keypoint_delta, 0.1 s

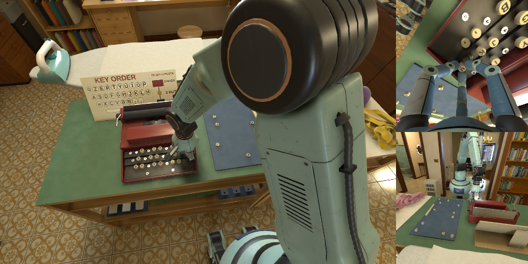R -45 632 332, -1 100 7, -42 -7 91, 13, tips 0 -14 146, 13 7 146, -12 7 147. Base. Head -8 56. Camera 1515, 0 83 56, 100 0 0

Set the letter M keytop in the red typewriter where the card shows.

R500500500498500504502500496t500501500i498499499m502499500 B500500500 E500499
